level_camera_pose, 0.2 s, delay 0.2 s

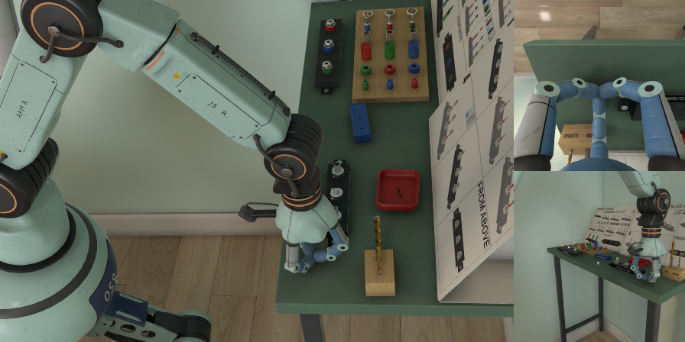R -53 951 742, 1 100 0, 60 0 80, 1, tips 0 -8 132, 7 4 133, -8 5 132. Camera 958, -11 70 71, 99 15 0
R487738435501600500560500580001t500500500i500500500m500500500

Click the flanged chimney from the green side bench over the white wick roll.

R487730436501600500560500580000t500504497i495497496m505497496
